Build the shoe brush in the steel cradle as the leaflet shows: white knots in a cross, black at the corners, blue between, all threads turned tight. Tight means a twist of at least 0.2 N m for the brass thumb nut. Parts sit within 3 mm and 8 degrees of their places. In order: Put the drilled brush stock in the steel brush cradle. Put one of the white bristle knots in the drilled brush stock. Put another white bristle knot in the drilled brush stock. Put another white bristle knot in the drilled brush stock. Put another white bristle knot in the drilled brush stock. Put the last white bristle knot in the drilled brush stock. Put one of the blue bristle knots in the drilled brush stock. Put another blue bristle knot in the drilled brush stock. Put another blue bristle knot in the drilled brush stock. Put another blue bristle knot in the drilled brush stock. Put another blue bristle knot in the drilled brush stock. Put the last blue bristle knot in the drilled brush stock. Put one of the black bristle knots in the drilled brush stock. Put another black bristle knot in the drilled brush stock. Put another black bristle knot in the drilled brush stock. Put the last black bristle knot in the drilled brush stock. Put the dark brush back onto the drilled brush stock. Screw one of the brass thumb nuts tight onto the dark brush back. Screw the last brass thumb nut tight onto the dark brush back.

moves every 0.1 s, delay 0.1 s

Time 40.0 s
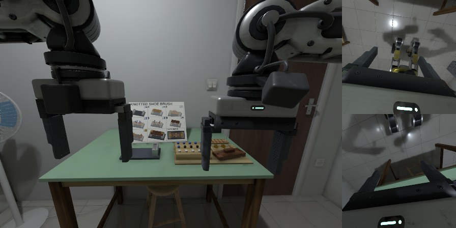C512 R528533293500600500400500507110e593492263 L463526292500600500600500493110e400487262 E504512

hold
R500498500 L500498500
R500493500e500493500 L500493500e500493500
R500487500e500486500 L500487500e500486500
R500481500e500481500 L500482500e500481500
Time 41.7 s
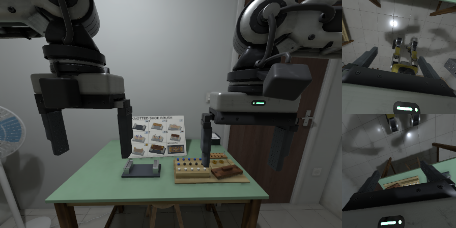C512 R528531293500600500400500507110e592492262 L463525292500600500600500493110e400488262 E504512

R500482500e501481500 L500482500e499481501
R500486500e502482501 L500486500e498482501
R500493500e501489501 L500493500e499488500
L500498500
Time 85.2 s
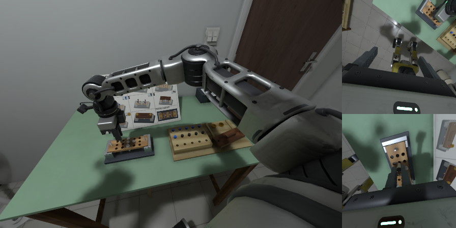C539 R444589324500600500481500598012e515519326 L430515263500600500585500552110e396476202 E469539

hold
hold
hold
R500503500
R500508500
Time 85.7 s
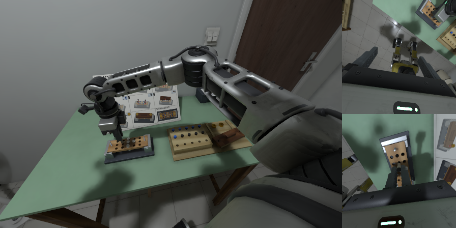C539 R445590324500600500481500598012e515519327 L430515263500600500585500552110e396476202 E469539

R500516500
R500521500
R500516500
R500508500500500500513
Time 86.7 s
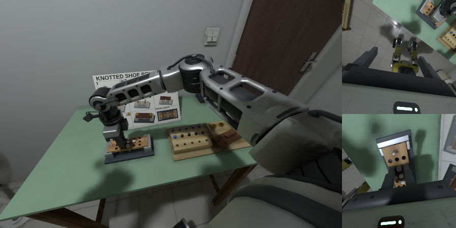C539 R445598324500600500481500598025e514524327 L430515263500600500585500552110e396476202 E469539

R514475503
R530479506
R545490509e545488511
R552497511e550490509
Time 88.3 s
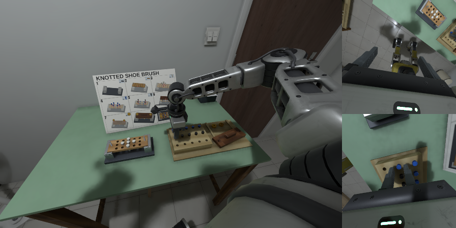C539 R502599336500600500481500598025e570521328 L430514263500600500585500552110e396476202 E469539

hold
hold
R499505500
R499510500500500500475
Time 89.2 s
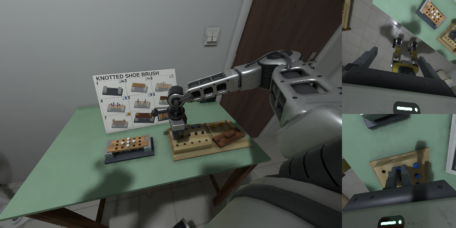C539 R502602336500600500481500598012e569522328 L430514263500600500585500552110e396476202 E469539

R497459499
R484457496
R468467493
R452477491e456484510
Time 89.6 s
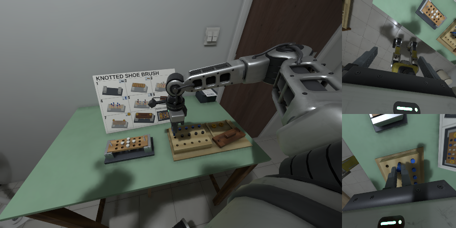C539 R499589336500600500481500598012e569517328 L430514263500600500585500552110e396476202 E469539

R443483489e445486509
R440487488e442490505
R443492488e446496501
R457505491e458502499
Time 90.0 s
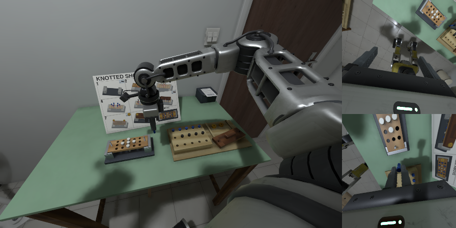C539 R476581331501600500481500598012e546512331 L430515263500600500585500552110e396476202 E469539

R473518494
R488521498
R497517500
R500511500
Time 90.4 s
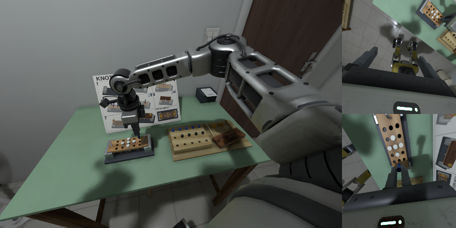C539 R462586328501600500481500598012e532514331 L430515263500600500585500552110e396476202 E469539

R501508500
hold
hold
hold
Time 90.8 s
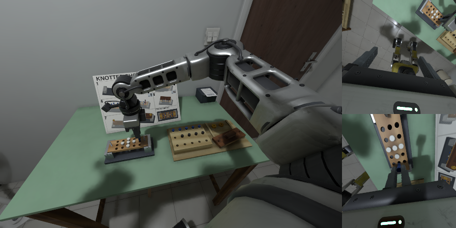C539 R462590328500600500481500598012e532516331 L430515263500600500585500552110e396476202 E469539

R500504500
R500509500
R500517500
R500522500
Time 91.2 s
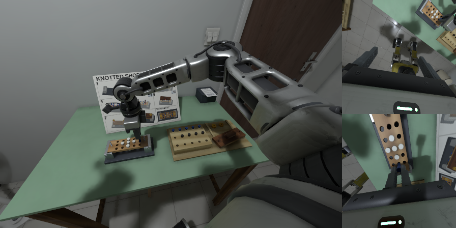C539 R462592328500600500481500598012e532517331 L430515263500600500585500552110e396476202 E469539

R500517500
R500508500500500500512
R500502500
R500501500
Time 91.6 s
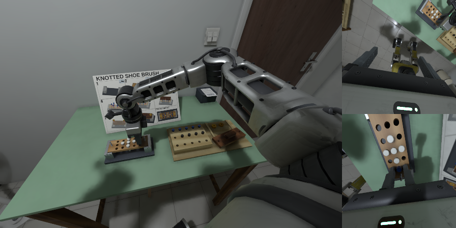C539 R462598328500600500481500598025e531521331 L430515263500600500585500552110e396476202 E469539

hold
hold
hold
R501485501
R506472503
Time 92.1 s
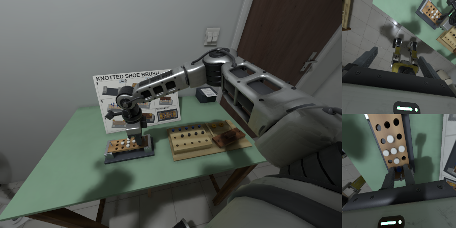C539 R462598328500600500481500598024e531521331 L430515263500600500585500552110e396476202 E469539

R520473510
R535484518
R544496522
R547505524e544500498
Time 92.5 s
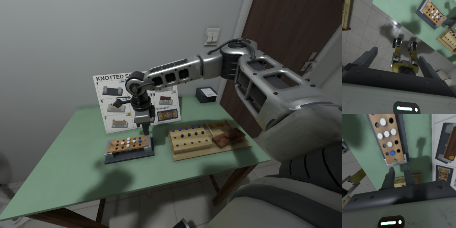C539 R473588334500600500481500598024e541516332 L430515263500600500585500552110e396476202 E469539

R547509524
R545509523
R539513520
R531516516
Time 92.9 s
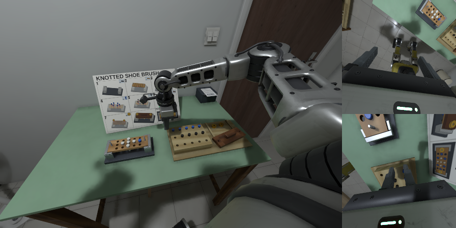C539 R493592344500600500481500598024e560518330 L430514263500600500585500552110e396476202 E469539

R517516509
R505515503
R500511500
R500507499
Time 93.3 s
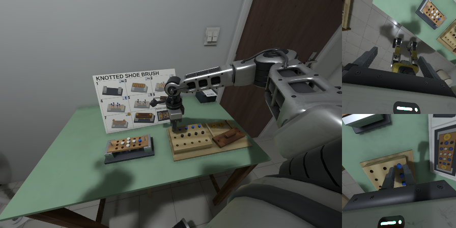C539 R500598347500600500481500598024e566521329 L430514263500600500585500552110e396476202 E469539

R500503500
hold
hold
hold
R500505500
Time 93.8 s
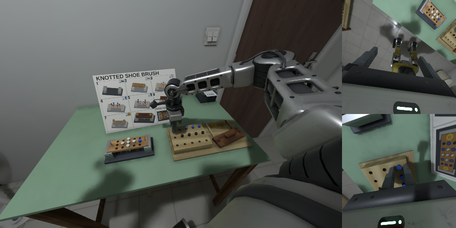C539 R500600347500600500481500598024e566522329 L430514263500600500585500552110e396476202 E469539

R500510500500500500475
R500508500
R500503500
hold
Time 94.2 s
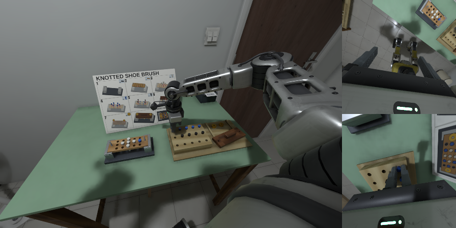C539 R500602347500600500481500598012e565523330 L430514263500600500585500552110e396476202 E469539

R500499500
R500480500e503489498
R497460499
R482461492
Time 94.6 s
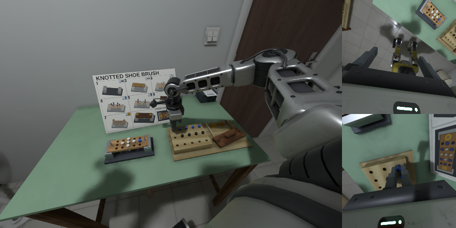C539 R499596347500600500481500598012e566521329 L430515263500600500585500552110e396476202 E469539

R465474486
R455486483
R451493481
R450496480e454493503
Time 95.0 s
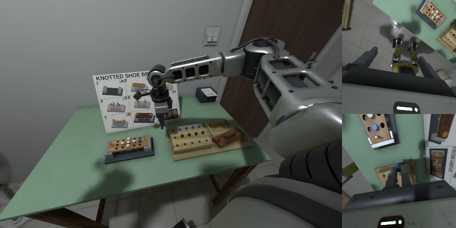C539 R484586341501600500481500598012e556516331 L430515263500600500585500552110e396476202 E469539

R450496480
R450496480
R450496480
R450496481
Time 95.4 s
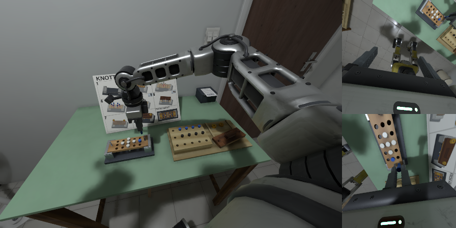C539 R462584332501600500481500598012e534514331 L430515263500600500585500552110e396476202 E469539

R452497481
R458502483
R466506487
R481511493
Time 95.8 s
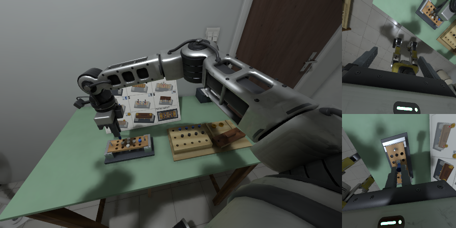C539 R444584325501600500481500598012e514516326 L430515263500600500585500552110e396476202 E469539

R494513498
R500511501
R501507500
R500503500
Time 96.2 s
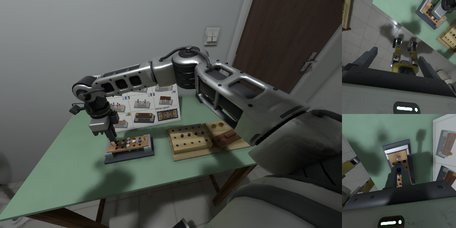C539 R439589323500600500481500598012e509519324 L430515263500600500585500552110e396476202 E469539

hold
hold
hold
R500504500
R500509500
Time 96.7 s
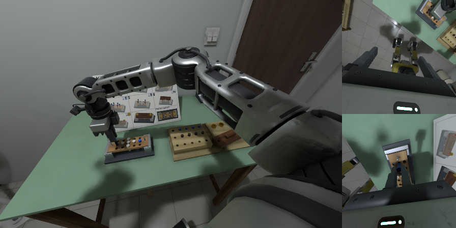C539 R439590323500600500481500598012e509519324 L430515263500600500585500552110e396476202 E469539

R500517500
R500522500
R500517500
R501508500500500500512
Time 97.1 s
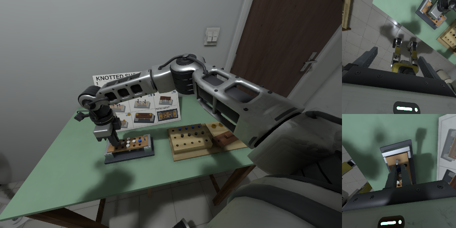C539 R439597323500600500481500598012e508523324 L430515263500600500585500552110e396476202 E469539

R500502500
R500501500
hold
hold
hold
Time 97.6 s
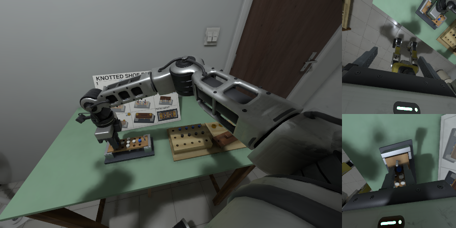C539 R439598323500600500481500598024e508524324 L430515263500600500585500552110e396476202 E469539

R502486501
R508473503
R524474509e526478509
R541484515e541483514
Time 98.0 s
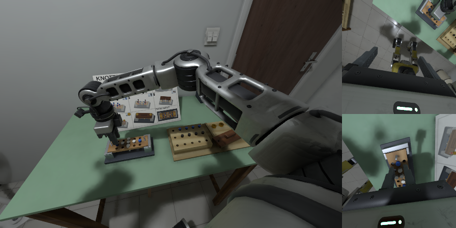C539 R440593324500600500481500598024e511521325 L430515263500600500585500552110e396476202 E469539

R552494520e550490515
R556502521500500500500
R558505521
R558505521
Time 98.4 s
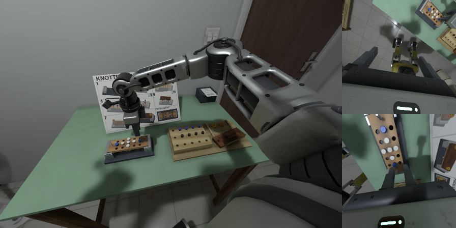C539 R465589333500600500481499598024e531516331 L430515263500600500585500552110e396476202 E469539

R558505522
R558505522
R557505521
R555506520e547503488
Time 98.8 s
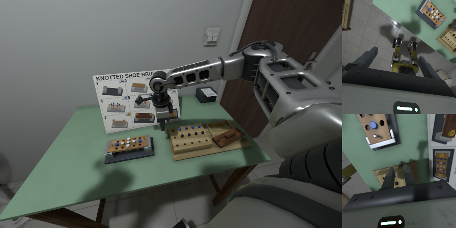C539 R487591341499600500481500598024e556517331 L430515263500600500585500552110e396476202 E469539

R545509517
R532512512
R518514507
R506514502
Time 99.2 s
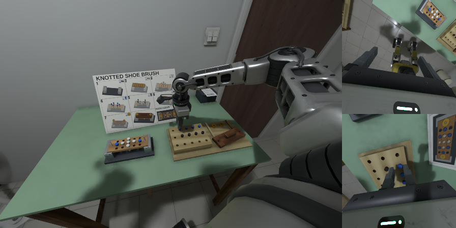C539 R508596349500600500481500598024e573520326 L430514263500600500585500552110e396476202 E469539

R500511500
R499507500
hold
hold
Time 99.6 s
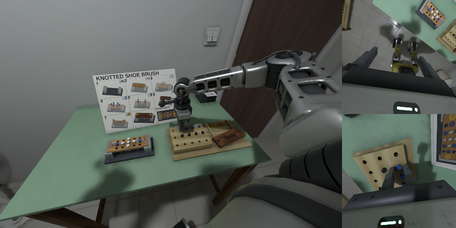C539 R508600349500600500481500598024e573522327 L430514263500600500585500552110e396476202 E469539

hold
R500506500
R500511500500500500475
R500508500
